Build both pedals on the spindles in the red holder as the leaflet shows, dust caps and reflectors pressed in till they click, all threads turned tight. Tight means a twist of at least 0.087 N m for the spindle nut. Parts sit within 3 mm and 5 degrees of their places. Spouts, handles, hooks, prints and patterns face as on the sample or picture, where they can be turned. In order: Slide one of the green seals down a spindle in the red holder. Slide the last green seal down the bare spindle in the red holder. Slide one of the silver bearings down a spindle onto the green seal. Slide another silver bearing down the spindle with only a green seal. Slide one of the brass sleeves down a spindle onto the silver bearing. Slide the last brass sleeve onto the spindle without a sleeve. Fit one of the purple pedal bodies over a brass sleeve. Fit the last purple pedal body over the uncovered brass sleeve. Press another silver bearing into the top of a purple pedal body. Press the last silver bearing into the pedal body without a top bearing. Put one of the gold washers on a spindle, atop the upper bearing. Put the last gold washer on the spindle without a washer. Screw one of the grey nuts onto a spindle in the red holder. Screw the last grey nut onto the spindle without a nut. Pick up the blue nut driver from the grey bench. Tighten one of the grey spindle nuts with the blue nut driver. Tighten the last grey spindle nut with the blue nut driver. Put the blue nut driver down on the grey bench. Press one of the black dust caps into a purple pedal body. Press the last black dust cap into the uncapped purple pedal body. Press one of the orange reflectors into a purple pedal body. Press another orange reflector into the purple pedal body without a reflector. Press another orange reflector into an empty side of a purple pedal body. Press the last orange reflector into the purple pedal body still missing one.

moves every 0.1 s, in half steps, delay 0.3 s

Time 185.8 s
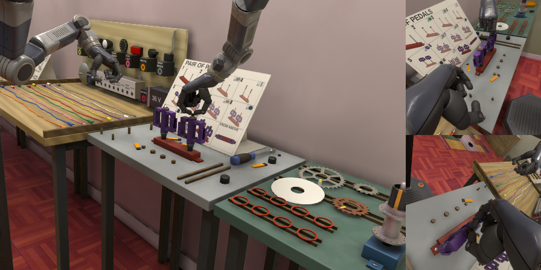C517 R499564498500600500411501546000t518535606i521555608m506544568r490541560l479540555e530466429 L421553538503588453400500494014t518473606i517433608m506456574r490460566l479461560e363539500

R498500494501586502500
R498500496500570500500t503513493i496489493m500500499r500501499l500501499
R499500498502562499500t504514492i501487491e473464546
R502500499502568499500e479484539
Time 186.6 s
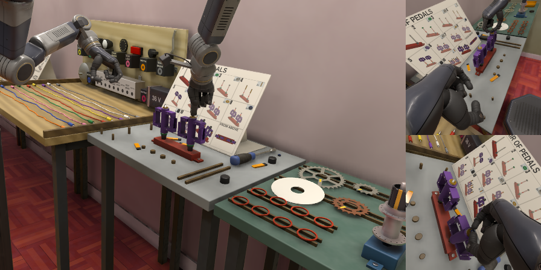C517 R499564497499600501517499599000t517535607i519555608m506544567r490542559l478541554e525450435 L421553538503588453400500494014t518473606i517433608m506456574r490460566l479461560e363539500

R496502495500600500500t503518489i504484489m500501499r500501499e483562548
R496502495500600500500e471554557
R494502496500600500500t503519488i503483488l500500499e468552554
R495502498500602500500
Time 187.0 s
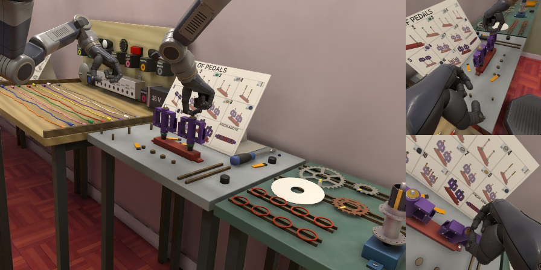C517 R500564497500600500580500560000t518535607i519555608m506544566r490542559l479541553e525464441 L421553538503588453400500494014t518473606i517433608m506456574r490460566l479461560e363539500

R495502498501602502500t503520486i504482487m500500499r500500499e468554539
R495502498503600501500
R494502500500600500500t503521485i504481486e470544527
R494502500500592500500
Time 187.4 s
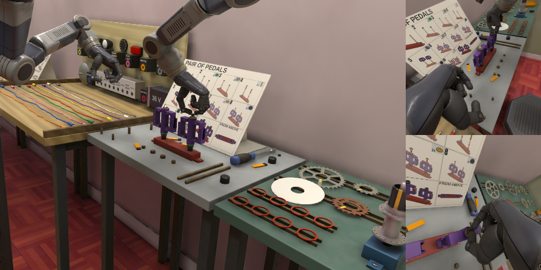C517 R499564496500600500599500487000t518535607i519555608m507545565r490542558l479541552e518475451 L421553538503588453400500494014t518473606i517433608m506456574r490460566l479461560e364539499

R496502500503576501500t503522485m500500499r499501499l500501499
R496502500503554501500t501513493i502488493r500500499e490516506
R496500500t500501499i500499499m500500501r500499500l500500501
R498500501500506500500t500498500i500501500m500500501r500499501l500499501
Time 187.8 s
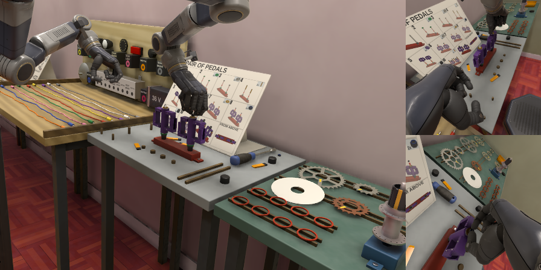C517 R499564496500600500569500428000t518535607i519555608m507545565r490542557l478541552e513484455 L421553538503588453400500494014t518473606i517433608m506456574r490460566l479461560e364539499

R498500501t500497500i499503500
R498500501503488501500t500495500i499504500
R502500499503464501500t500495500i499507500m500500502r500500501l501500501
R504500498502438499500t500499500i499506500m500499505r500500502l501499504
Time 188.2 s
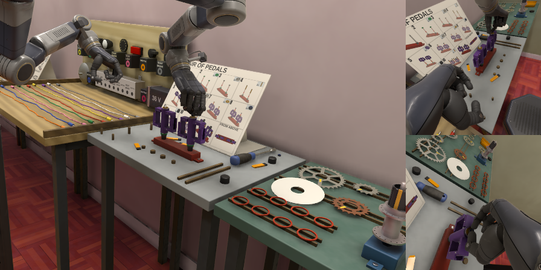C517 R498564496500600499560499420002t518534607i519556608m507545565r490542558l478541552e512484456 L421553538503588453400500494014t518473606i517433608m506456574r490460566l479461560e363539499

R504500498500416500500m500500506r500497504e517468489
R503498497500404500500i500501500m500500506r500497504
R503498497500400500500i500499499m500500504r500498503l500500503e528454473
R502500499500400500500m500499503r500500502l500500502
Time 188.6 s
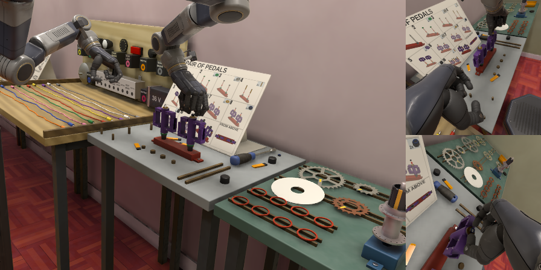C517 R499564496500600500588500453008t518531607i518563608m507544569r490541560l479540555e515480454 L421553538503588453400500494014t518473606i517433608m506456574r490460566l479461560e363539499

R502500499502400499500t499500500r500500502e533448459
R501498497502400499500l500500501
R501498497500400500500r500501501e544478424
R502500499500402500500r500501501l501500501e546498408
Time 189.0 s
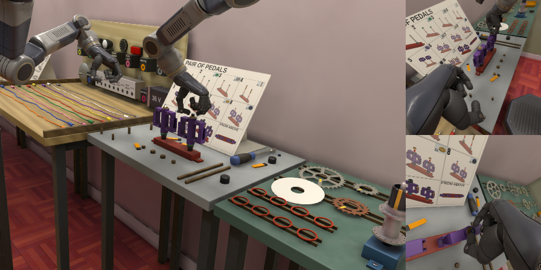C517 R499564497500600500596500527007t518531607i518563608m507543574r490539564l478540558e521470446 L421553538503588453400500494014t518473606i517433608m506456574r490460566l479461560e363539499

R503500501501402502500r500501501e528468430
R501498502501400502500r500501501e512444454
R501496502501400502500e500440474
R501498502503400501500
